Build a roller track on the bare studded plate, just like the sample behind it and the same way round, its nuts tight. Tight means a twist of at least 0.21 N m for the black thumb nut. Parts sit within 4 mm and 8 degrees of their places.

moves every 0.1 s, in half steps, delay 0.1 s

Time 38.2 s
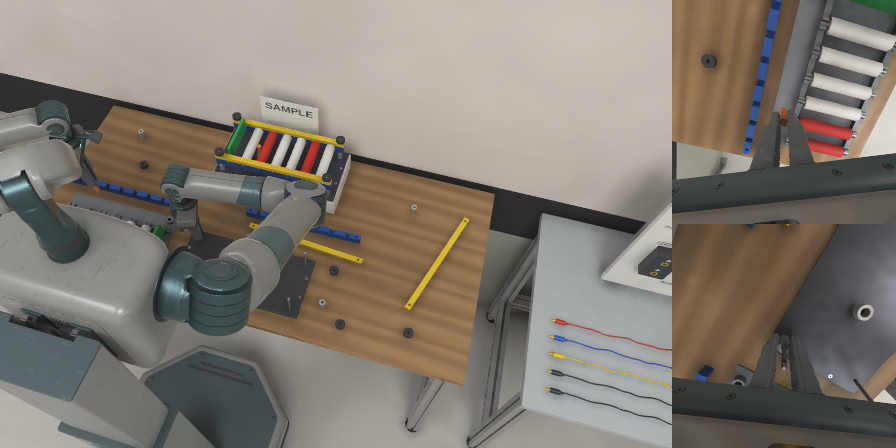C559 R398859459500600500511500401021e479784435 L324833487500600500511500401011e249758448

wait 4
R502494496
R502474496
R501450498 L506498497
R501418498 L523498487
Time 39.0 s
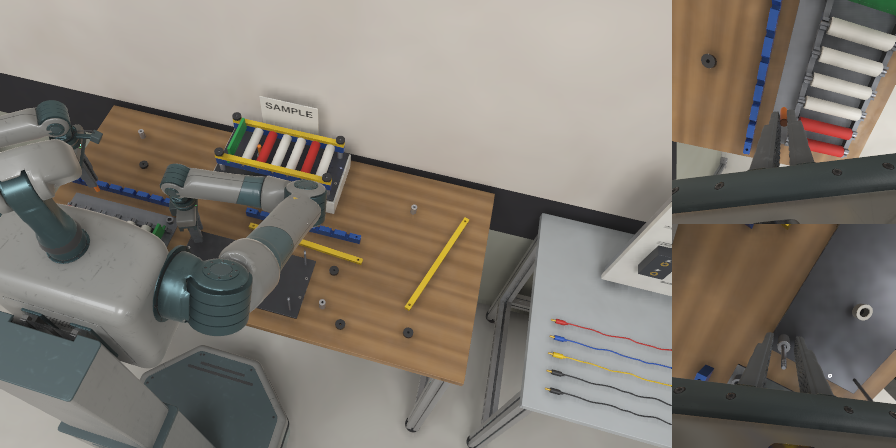C559 R398858459500600500511500401032e479783435 L324833487500600500511500401011e249759448

R505396496 L544498476
R518386487 L573498459
R539396477 L596498448
R568432459 L613498439
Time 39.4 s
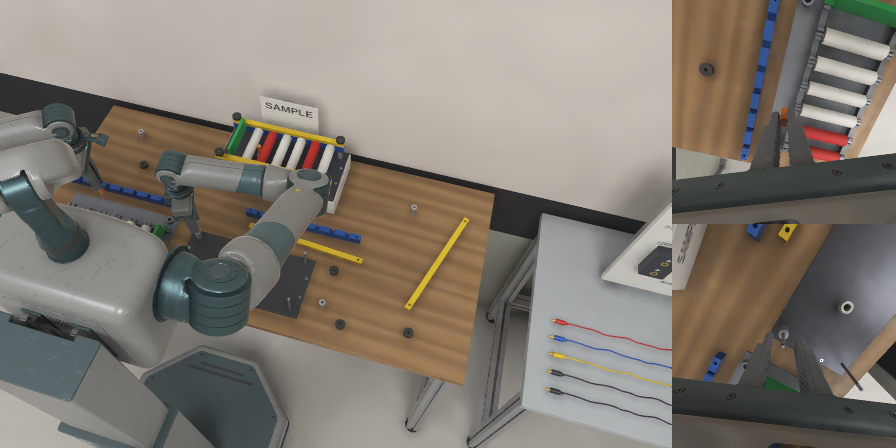C559 R398842458500600500510500401032e481776439 L330833484500600500511500401011e252762450

R595472443 L618498437e586558556
R609500432 L620500434
R615512429 L617500434
R614514431 L618500433
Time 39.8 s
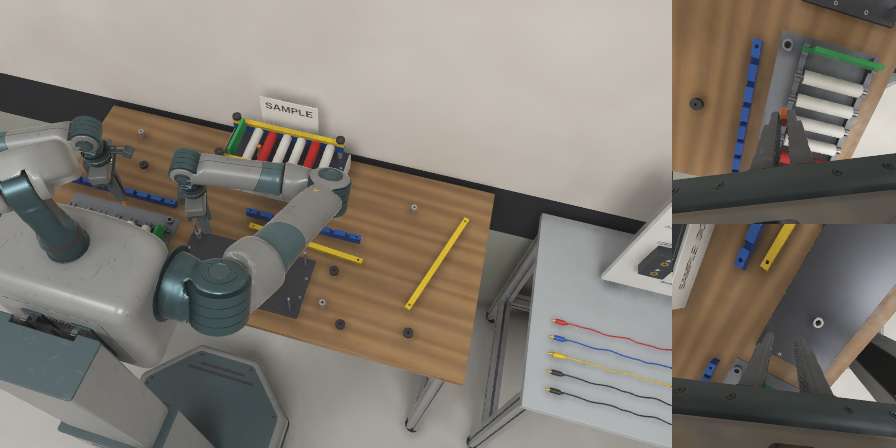C559 R412834450500600501511501401032e495773434 L349833474500600500511500401011e266772459

R613514430 L617500434e620540555
R613514430 L617500434e624516564
R614514428 L619500435e629488573
R615514429 L619500435e635488565
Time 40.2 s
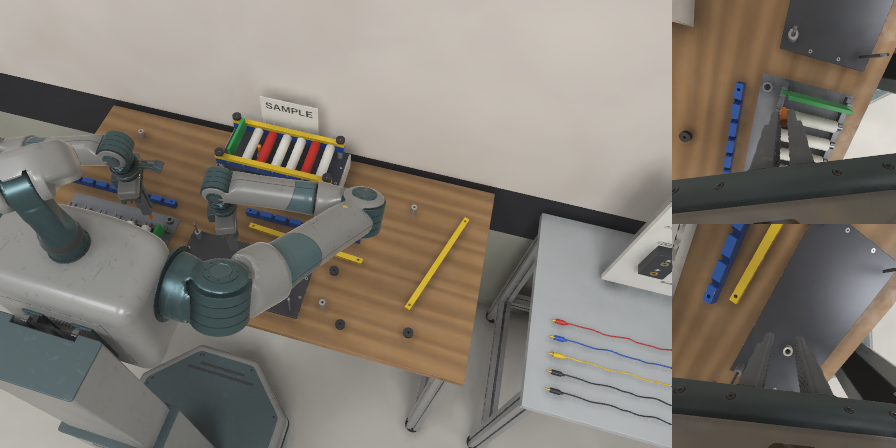C559 R431837439500600501511501401032e514772420 L369833463500600500511500401011e286780468

R614512431 L619498435e640488556
R613512430 L617498434e645482550
R612512432 L617498434e648488536
R613512434 L615500433e650484528
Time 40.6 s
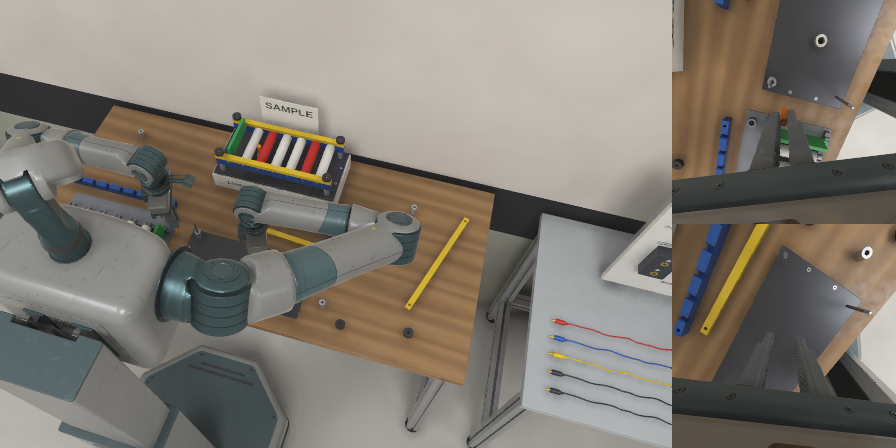C559 R451839427500600500511500401032e531768400 L390834452500600500511500401011e310777478

R616512441500502500500 L614502435e646488514
R615512438 L611506438e639494502
R614514435500500500503 L601512444
R606518431 L571526458
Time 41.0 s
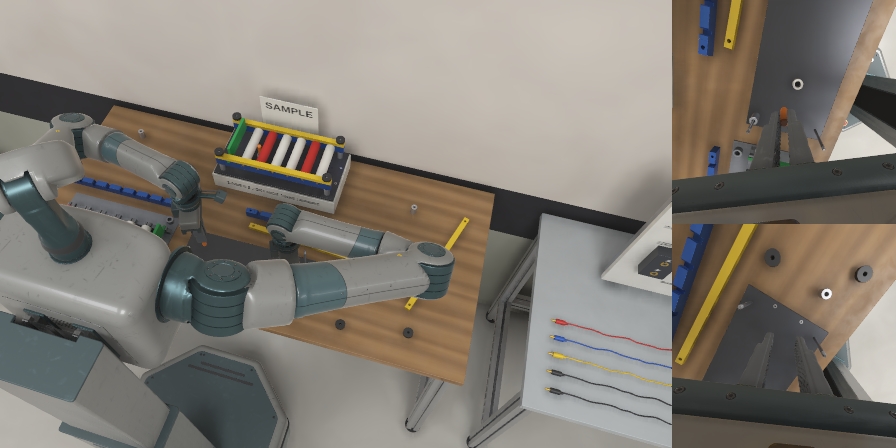C559 R471842416500600500510500400032e544760376 L409834441500600500511500401011e336775482

R591524432 L541536474
R562534449 L514530489
R533540470
R513532489
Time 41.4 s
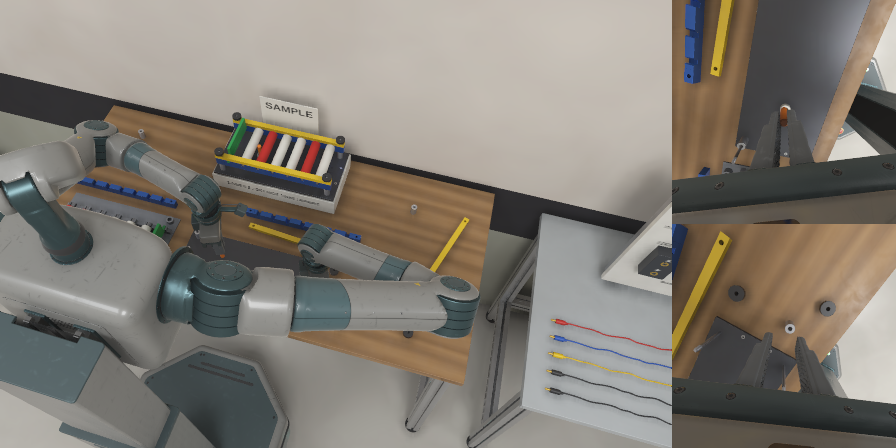C559 R487846405500600500510500401035e550752354 L419839435500600500511500401011e347779478

hold
hold
R496498498
hold
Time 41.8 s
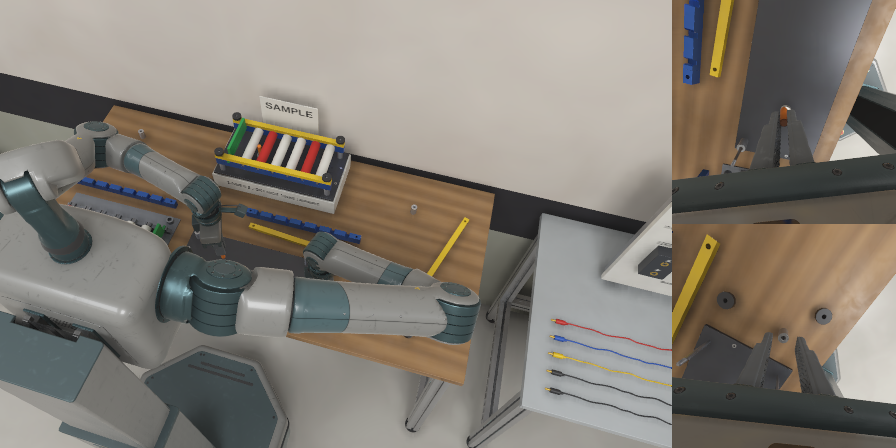C559 R489851403500600500511500401035e550752352 L419840435500600500511500401011e346779478

hold
hold
R496498500 L496500500
R495498502
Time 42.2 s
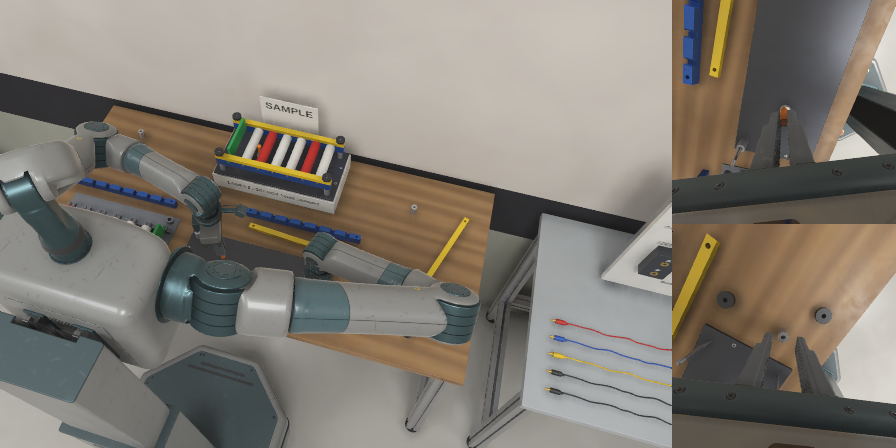C559 R489850403500600500511500401035e550752352 L419840435500600500510500401011e347779478

hold
L496498500
hold
hold
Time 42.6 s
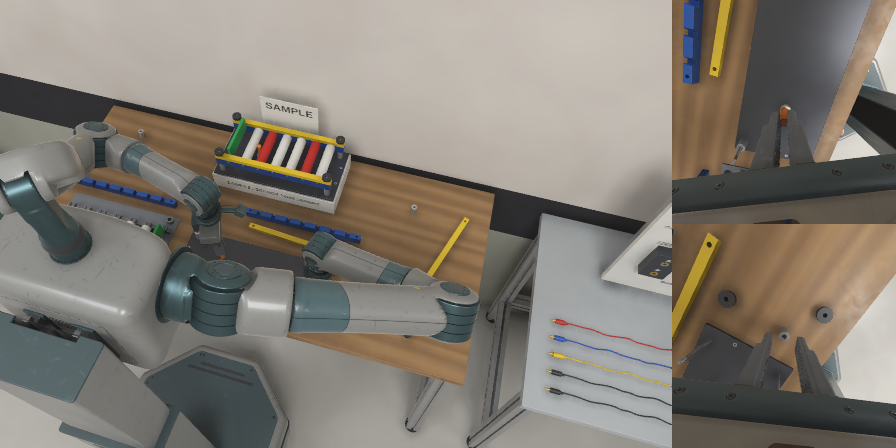C559 R489850404500600500511500401035e549753353 L419840435500600500511500401011e346779478

hold
R496520498 L485510494
R496540498 L472522492
R496556498 L472536492
R498554499500502500500 L484540496
